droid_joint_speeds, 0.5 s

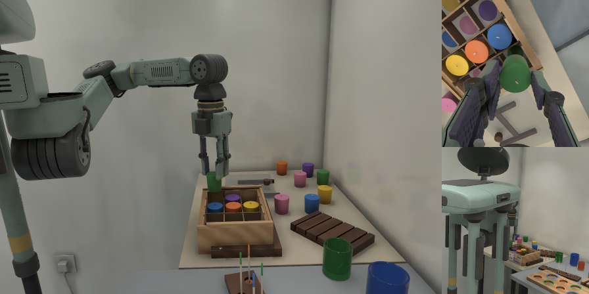R joints -74 107 73 130 66 91 -93, 566 27 131, 0 0 -100, -56 83 0, 37. Torso joints 618. Base. Camera 301 -653 386, 37 89 -26, 92 -40 -4

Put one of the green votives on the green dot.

[0.01, -0.07, 0.20, 0.09, 0.18, -0.12, -0.04, 0.74, 0.000, 0.000, 0.000, 0.000]
